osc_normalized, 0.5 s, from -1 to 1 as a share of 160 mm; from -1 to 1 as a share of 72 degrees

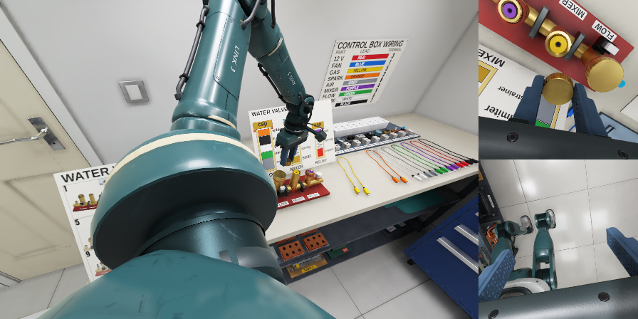R 308 -280 368, 0 0 -100, 0 -100 0, 110. L 382 483 148, -1 -1 -100, -95 -32 1, 34. Base. Head 71 38. Camera 57 81 533, 26 74 -62, 95 -33 0

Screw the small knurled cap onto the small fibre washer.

[0.000, 0.000, 0.000, 0.000, 0.000, 0.000, -1.00, 0.511, -0.233, -0.037, 0.000, 0.000, 0.000, 0.54, 0.000, 0.000, 0.000, 0.000, 0.000]
